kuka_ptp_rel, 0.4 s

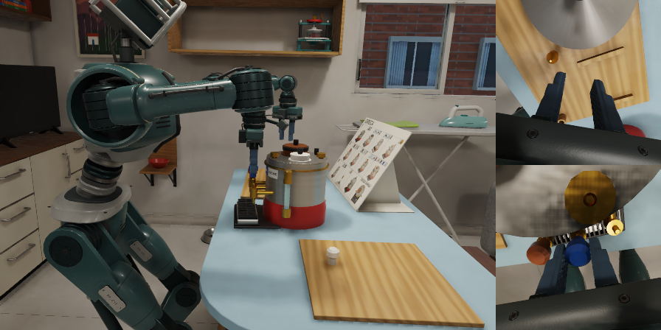R joints 98 12 -96 102 -83 84 -90, 377 25 159, 0 0 -100, -1 -100 0, 26. L joints 99 57 -96 76 95 -93 -109, 522 400 191, 0 0 -100, 78 -62 0, 31. Torso joints 338. Base. Camera 325 -1038 428, 3 97 -24, 100 -3 2

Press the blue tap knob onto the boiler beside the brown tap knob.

R: PTP_REL {A1 -1.17, A2 -0.02, A3 -1.14, A4 0.45, A5 -1.89, A6 -1.39, A7 0.55}
R: GRIP(16.2)
